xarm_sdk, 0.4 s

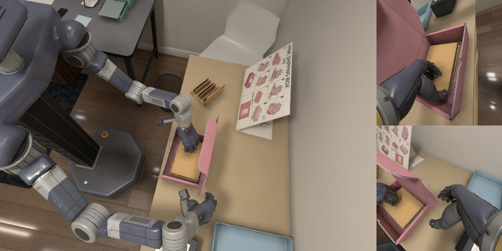R 635 -206 951, -25 46 -86, 96 25 -14, 67, tips 15 6 124, 21 88 125, 4 88 125, -13 89 121, -27 88 109. L 544 33 831, -7 9 -99, -60 80 11, 42, tips 15 -18 124, 21 -75 125, 4 -76 125, -12 -75 121, -27 -77 110. Base. Camera 563 -302 1753, -2 42 -91, 98 19 7
right.set_servo_cartesian([635.3, -205.8, 951.4, -170.7, -29.9, 100.1])
right.set_gripper_position(592)
right.move_thumb(15.0, 6.0, 124.4)
right.move_index(21.0, 87.7, 125.3)
right.move_middle(4.3, 88.1, 124.9)
right.move_ring(-12.6, 88.9, 121.4)
right.move_little(-26.9, 88.5, 109.4)
left.set_servo_cartesian([543.8, 33.2, 830.6, 173.6, -0.1, -143.1])
left.set_gripper_position(374)
left.move_thumb(15.0, -18.2, 124.4)
left.move_index(20.8, -75.3, 125.5)
left.move_middle(4.1, -75.6, 125.2)
left.move_ring(-12.1, -75.2, 121.5)
left.move_little(-27.0, -77.3, 109.6)
base.move(0.0, 0.0, 0.0)

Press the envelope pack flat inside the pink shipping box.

right.set_servo_cartesian([606.0, -205.1, 912.5, -173.9, -28.2, 105.0])
right.set_gripper_position(590)
right.move_thumb(15.1, 5.7, 124.4)
right.move_index(20.9, 87.9, 125.2)
right.move_middle(4.3, 88.5, 124.9)
right.move_ring(-12.6, 88.7, 121.4)
right.move_little(-27.5, 90.8, 108.5)
left.set_servo_cartesian([541.3, 35.7, 820.8, 171.8, -0.2, -143.1])
left.set_gripper_position(376)
left.move_thumb(14.9, -18.3, 124.4)
left.move_index(21.1, -77.3, 125.6)
left.move_middle(4.1, -75.3, 125.2)
left.move_ring(-12.1, -75.4, 121.5)
left.move_little(-27.2, -77.1, 109.6)
base.move(0.1, 0.0, 0.0)
